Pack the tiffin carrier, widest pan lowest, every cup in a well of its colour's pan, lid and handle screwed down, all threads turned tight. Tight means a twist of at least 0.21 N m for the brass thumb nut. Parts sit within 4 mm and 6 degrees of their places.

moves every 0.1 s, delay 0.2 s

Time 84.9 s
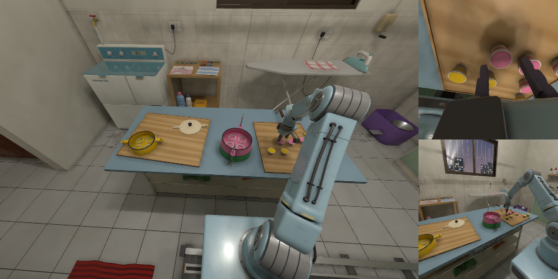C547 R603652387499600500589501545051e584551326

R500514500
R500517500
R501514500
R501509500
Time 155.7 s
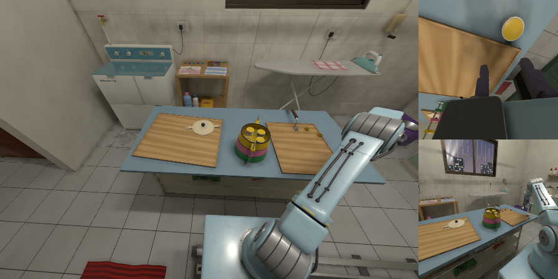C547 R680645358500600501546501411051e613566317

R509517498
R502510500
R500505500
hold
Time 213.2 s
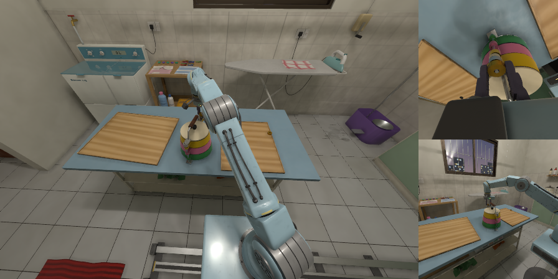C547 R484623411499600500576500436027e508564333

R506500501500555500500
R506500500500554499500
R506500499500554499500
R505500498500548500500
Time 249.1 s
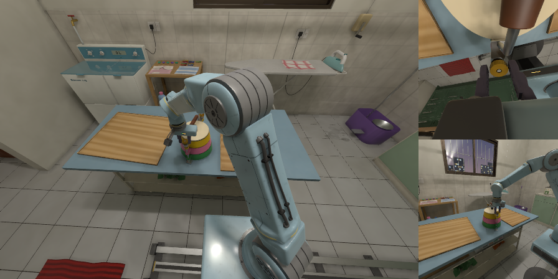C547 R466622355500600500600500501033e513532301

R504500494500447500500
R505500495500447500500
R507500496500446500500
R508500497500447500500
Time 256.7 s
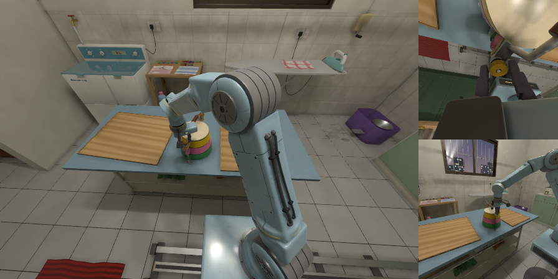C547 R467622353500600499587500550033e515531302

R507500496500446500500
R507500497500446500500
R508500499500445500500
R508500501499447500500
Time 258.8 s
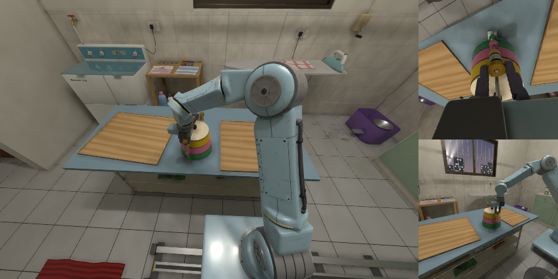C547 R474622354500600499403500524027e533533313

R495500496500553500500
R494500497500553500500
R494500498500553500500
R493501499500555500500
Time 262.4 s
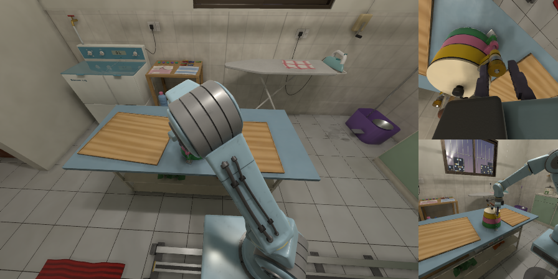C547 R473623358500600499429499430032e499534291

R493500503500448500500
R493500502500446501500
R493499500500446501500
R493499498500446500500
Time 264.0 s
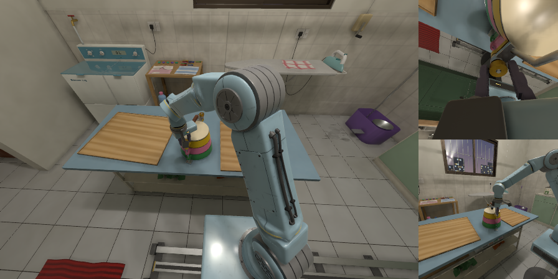C547 R467623352499600500575501567032e518531303

R507500499500445500500
R507500500500445500500
R507500501500447500500
R507500503500447500500
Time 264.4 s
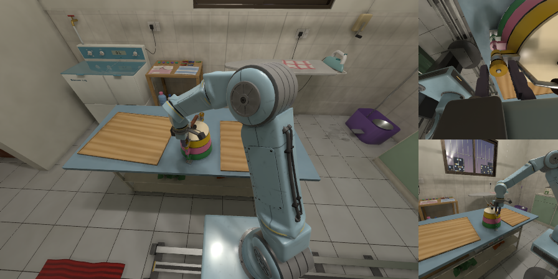C547 R470623351500600500503500600032e524530305

R507500505499446500500
R506500506499445500500
R503500506500451501500
R501500505500460501500
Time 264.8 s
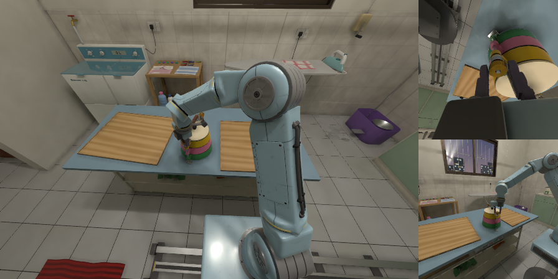C547 R473622352500600499429501571032e530531310

R500500504500473500500
R499500502500488500500
R500500500500497500487
hold
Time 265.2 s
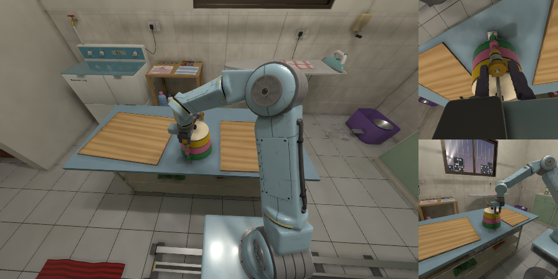C547 R474622354500600499402500519032e534533314

hold
hold
hold
hold
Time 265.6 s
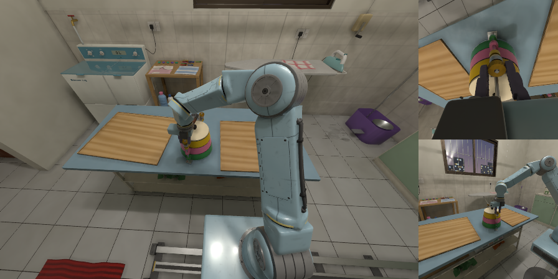C547 R474622354500600499401500516027e534534314

R500500500500500500490
hold
hold
hold
hold
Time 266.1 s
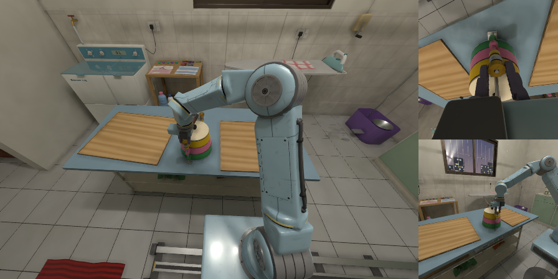C547 R474622355500600499401500516027e534534314

R499500498500514500500
R498500497500529499500
R497500496500541499500
R496500496500549500500
R495500496500554500500
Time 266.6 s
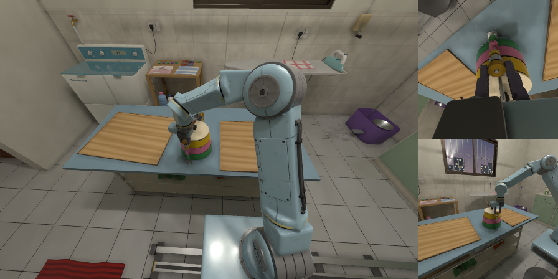C547 R473622354500600499410500543027e533533313

R494500497500555500500
R494500498500554499500
R494500499500554499500
R494500500500553500500
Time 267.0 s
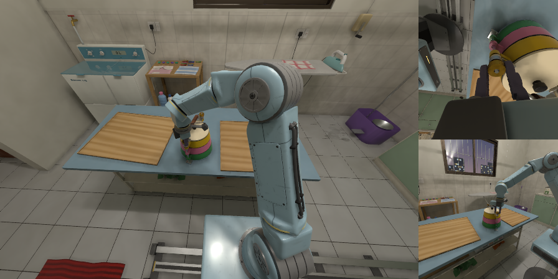C547 R471622352499600499469501595027e528531308

R494500502500554500500
R494500503500555500500
R495500504500554500500
R496500504500553500500
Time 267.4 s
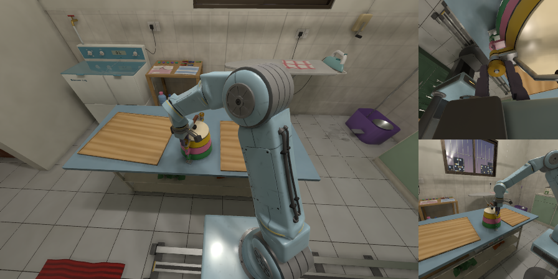C547 R469623352499600499548501588027e522530304

R497500505500554500500
R498500506500554500500
R499500506500554500500
R500500506500554500500
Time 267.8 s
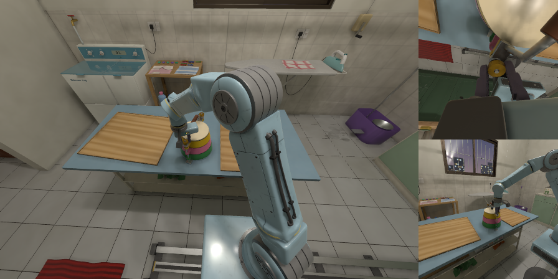C547 R467623354499600500596501526027e516531302

R501501506499553500500
R502501505499554500500
R504500505500554500500
R504501504500554499500
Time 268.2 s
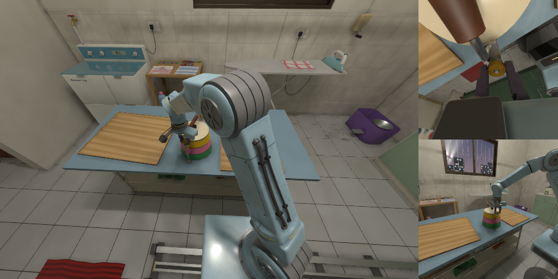C547 R467623357499600499585501448027e511532300

R505500503500554499500
R505500501500553500500
R505500500500554500500e486502489
R505500499500553500500
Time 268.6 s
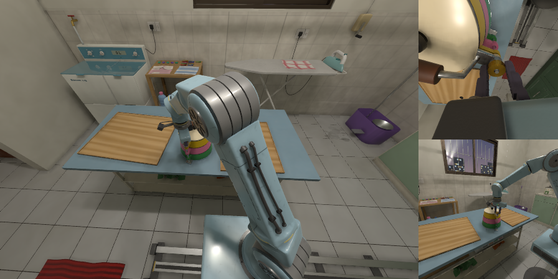C547 R470623358500600500520500402027e506533297

R505500498500552500500
R504500497500546500500
R503500498500536500500
R501500499500519500500
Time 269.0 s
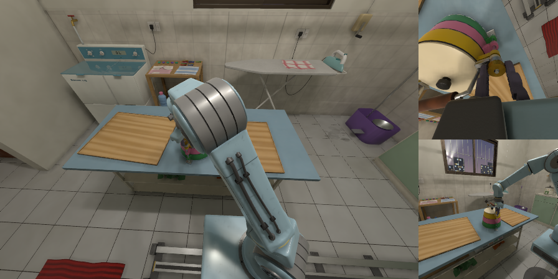C547 R472623358500600500445500416027e500534292

R500500500500506500500
hold
hold
R499500500500500500510
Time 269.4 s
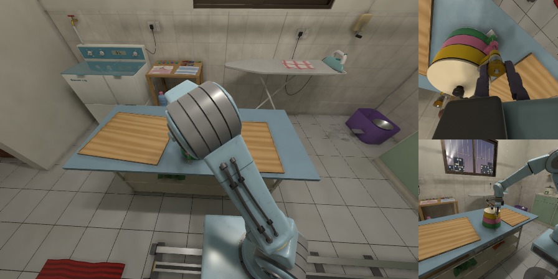C547 R473623357500600499426499432027e498534290

R499500500500500500506
hold
hold
R499500501500492500500
R499500503500479500500
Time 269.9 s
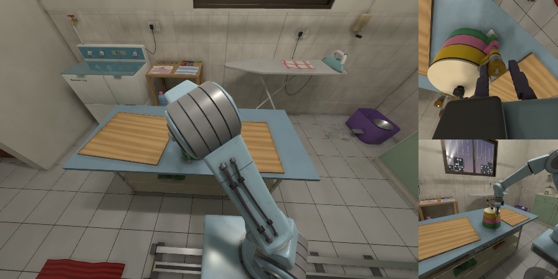C547 R473623358500600500426500433033e498534290

R497500504500465500500
R495501504500453500500
R494501503500448500500
R493500502500446500500
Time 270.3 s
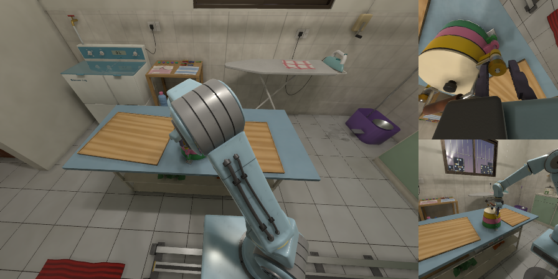C547 R472623359500600500448500414033e500534292

R493499500500446500500
R493500498500446500500
R493500496500446500500
R494500495500446500500
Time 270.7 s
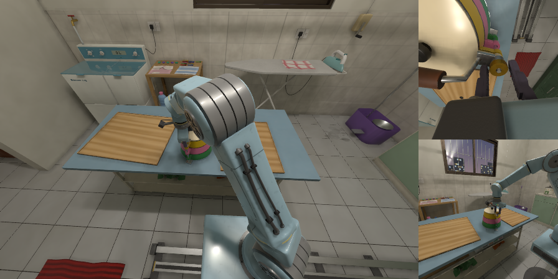C547 R469623359500600500525500403033e505533297

R495500494500446500500
R497500493499446500500
R498500492499446500500
R500500493500446500500
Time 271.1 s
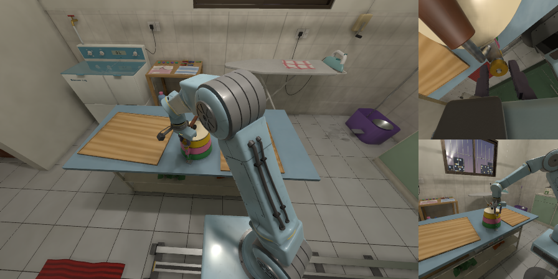C547 R467623357499600500588501452033e509532300

R501500493500447500500
R502500493500447500500
R504500493500447501500
R505500494500446501500
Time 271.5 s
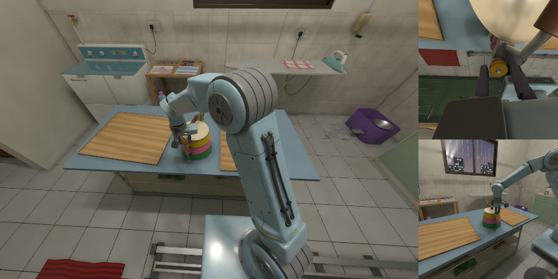C547 R466623354500600499595501531033e515531302

R506500496500447500500
R507500497500446500500
R507500498500447500500
R508500500500446500500
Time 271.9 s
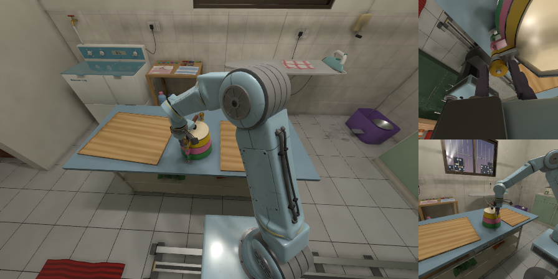C547 R468623351499600499542501591033e521530304

R507500501500446500500
R507500503500446500500
R506500504500446500500
R506500506500446501500
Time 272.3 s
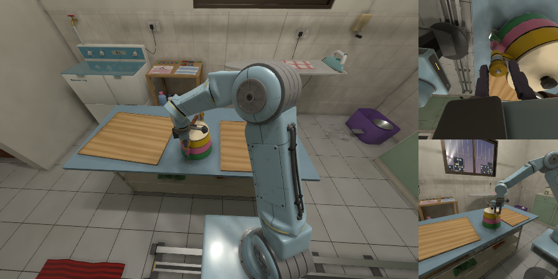C547 R472623351500600499463501593033e527531307

R504500506500450501500
R501500505500460500500
R499500504500473500500
R499500502499488500500
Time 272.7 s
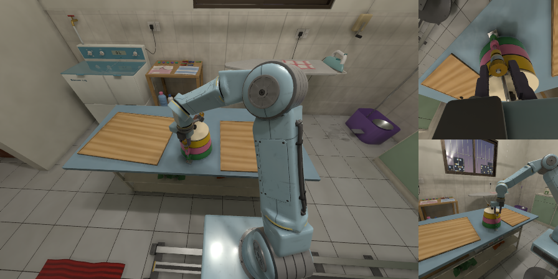C547 R474623353500600500408500540033e533532312

R500500500499498500486
R500500500500500500500
hold
hold
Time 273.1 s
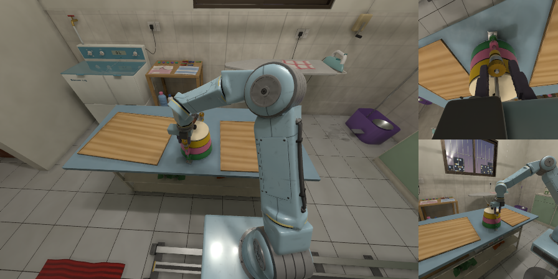C547 R474623354500600499401500516031e534534314

hold
hold
R500500500500501500490
R500500500500503500500
R500500499500514500500
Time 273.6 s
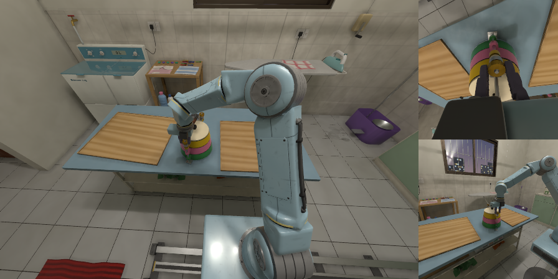C547 R474623354500600499401500516027e534534314

R499500497500528500500
R498500496501540500500
R496500495500549499500
R495500496500554499500
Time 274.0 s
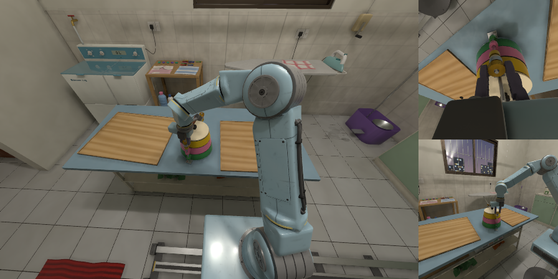C547 R473623354500600499410500544027e532533312

R495500497500553500500
R494500498500554500500
R494500499500554499500
R494500500500554499500
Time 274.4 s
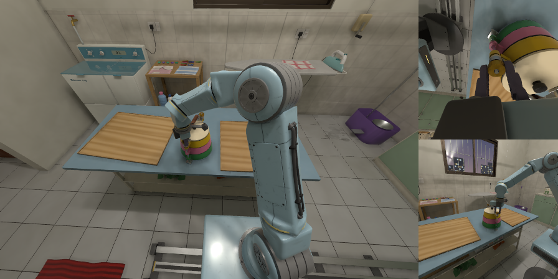C547 R471623352499600499468501595027e527531308

R494500501500553500500
R494500502500554500500
R495500503500556500500
R495500504500556500500
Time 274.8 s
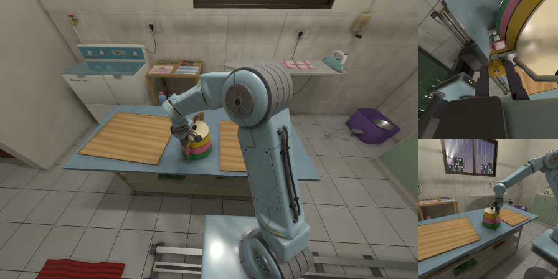C547 R469623352499600499547501588027e521531304

R496500505500556500500
R498500506500557500500
R499501506500556500500
R500501506500556500500
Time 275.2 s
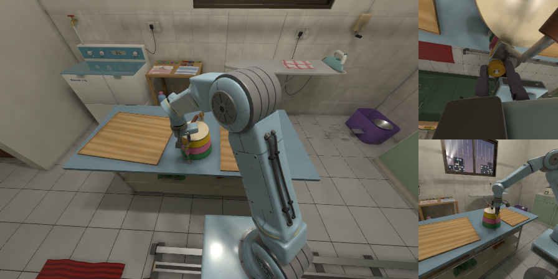C547 R467623354499600499597501523027e515531302

R501501506500557500500
R502501504499550500500
R502501503499541500500
R502500502500532500500
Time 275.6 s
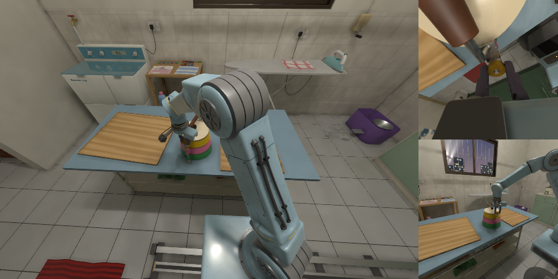C547 R468623357499600500583501444027e510532299

R501500501500524500500
R501500501500520500500
R501500501500519500500
R501500501500519500500
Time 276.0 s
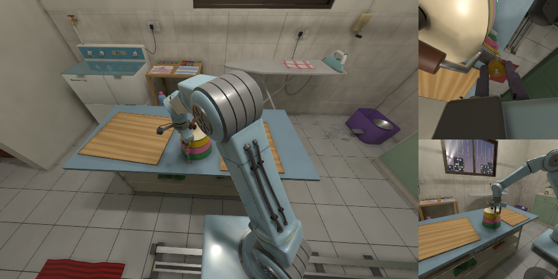C547 R469623358499600500550500414027e507532298

R501500501500520500500
R501500501500520500500
R501501500500520500500
R501501500500517500500
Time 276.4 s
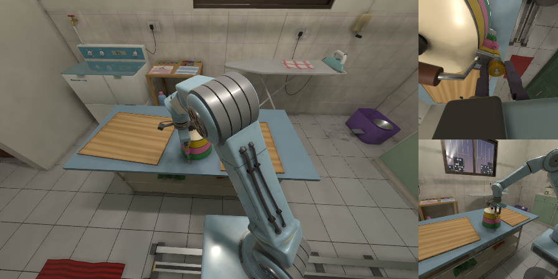C547 R470623358499600500524500403027e506533297

R502501500500511500500
R501500500500507500500
R502500500500507500500
R501500500500507500500
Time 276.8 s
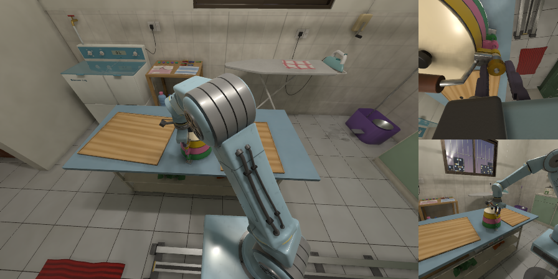C547 R470623359499600500504500400027e504533295

R501500500500507500500
R501500500500510500500
R502500500500515500500
R502500499500518500500
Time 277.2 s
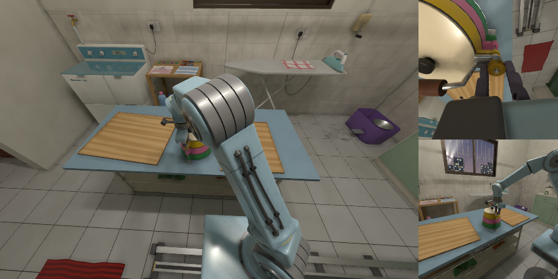C547 R470623359499600500493500400027e504533295

R502501499500519500500
R502501499500515500500
hold
hold
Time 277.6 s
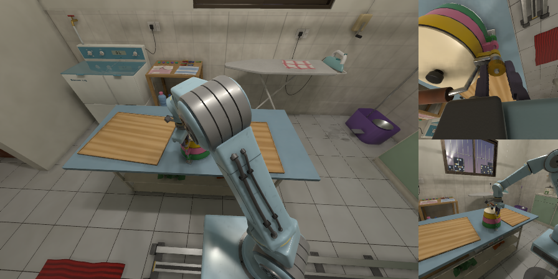C547 R471623358499600500469500405027e502533294

R500500500500501500510
R500500500500501500504
hold
hold
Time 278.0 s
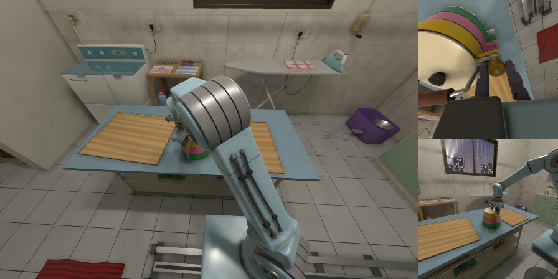C547 R471623358499600500465500406031e502533293

hold
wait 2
R500492500
R501483502500498500500
R502469506500487500500
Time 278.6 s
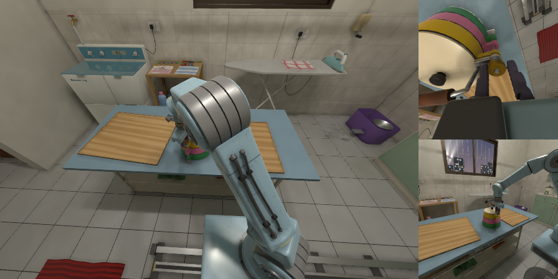C547 R471623358499600500465500406031e502533293

R503461513500475500500
R506462524500469500500
R508467535500467500500
R509478542499467499500
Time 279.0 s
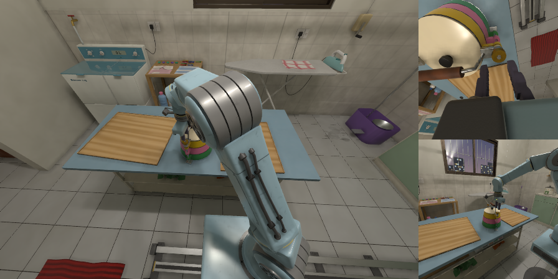C547 R472611361499600500483500401031e506531293

R510487546500467499504
R511499549500468500500
R512508550500468500500
R512516549500467500500
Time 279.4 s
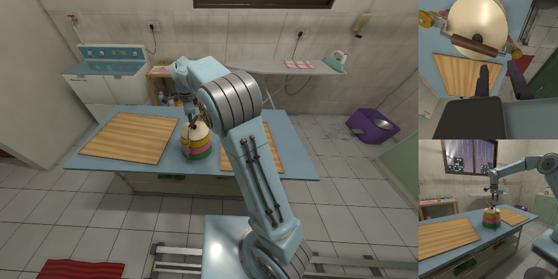C547 R476600378500600500533500405031e510536305

R511521548500466500500
R510525543500468500500
R509527536501471500500
R506524523501479500500
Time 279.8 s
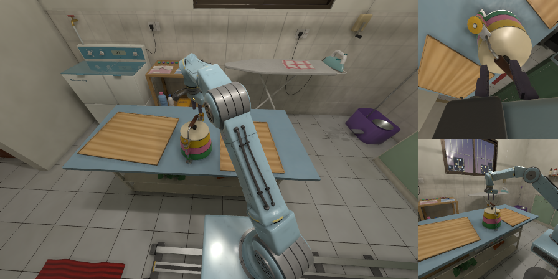C547 R480606400500600499574499433035e511551325

R502518510501488500500
R499510502
R500505500500499500500
hold
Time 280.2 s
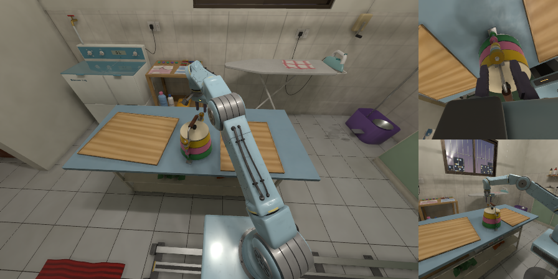C547 R483616410500600500591500459035e513562334

hold
hold
R500506499
R501512499
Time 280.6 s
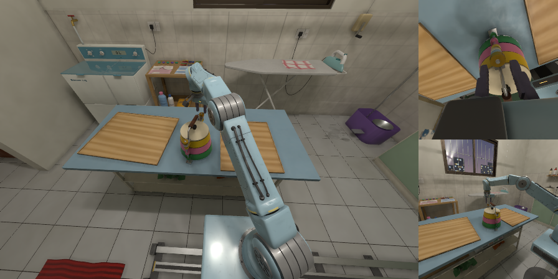C547 R483617410500600500592500460035e513562335

R502513499
R502511499
R501507499
R501504500
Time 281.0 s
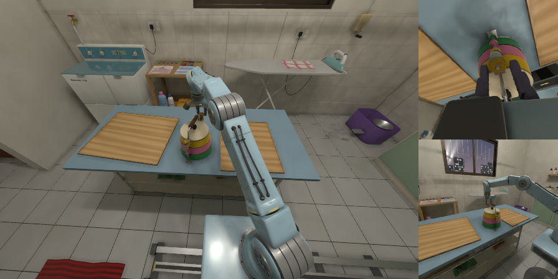C547 R484622410500600500592500460035e513562335

hold
hold
R500500500500500500484
hold
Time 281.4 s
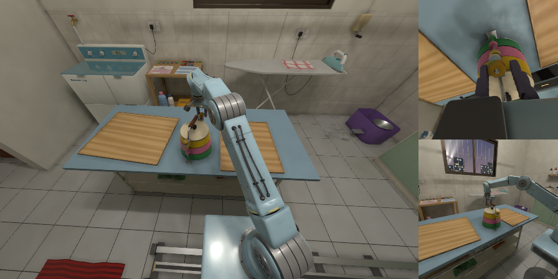C547 R484623410500600500592500460035e513562335

hold
hold
hold
hold
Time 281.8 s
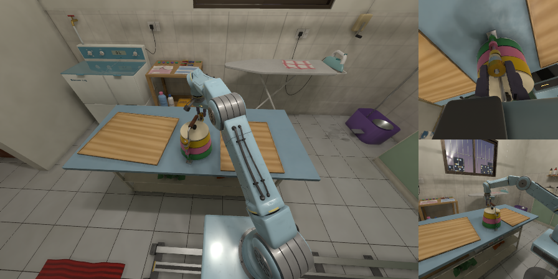C547 R484623410500600500592500460027e513562335

R501500501500513500500
R502500502500526500500
R502500503500531500500
R503500502500530500490
R503500502500527500500
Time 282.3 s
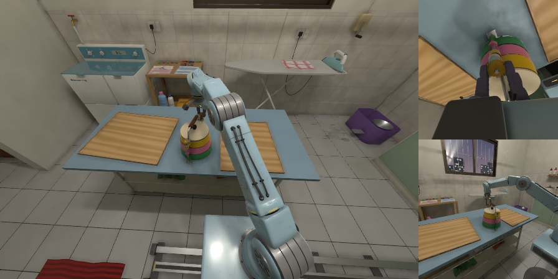C547 R484623410500600500582500443027e513562334

R503500501500523500500
R503500501500520500500
R503500501500519500500
R503500500500515499500
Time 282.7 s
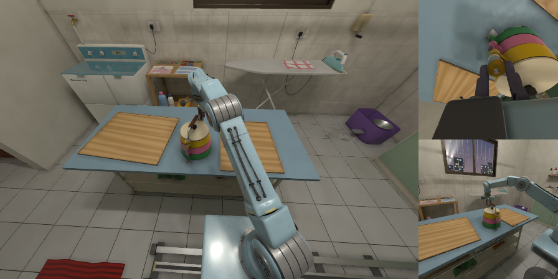C547 R485623411500600500555500416027e511563334

R502500500500511499500
R502500500500508500500
R502500500499507500500
R502500499499507500500
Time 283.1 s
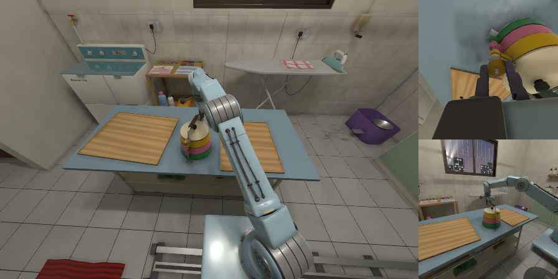C547 R486623412500600500536500407027e510564334

R502500499500508500500
R502500499500512500500
R503500499500517500500
R504500499499519500500
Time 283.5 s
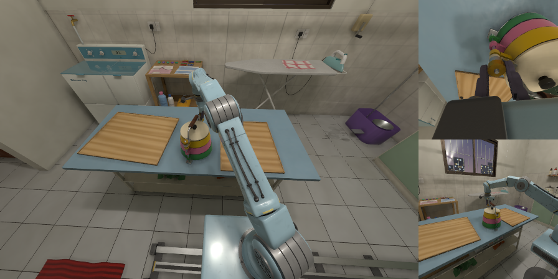C547 R486623412500600500526500403027e510564334

R503500499499519500500
R503500498500519499500
R502500498500519499500
R501500498499521500500
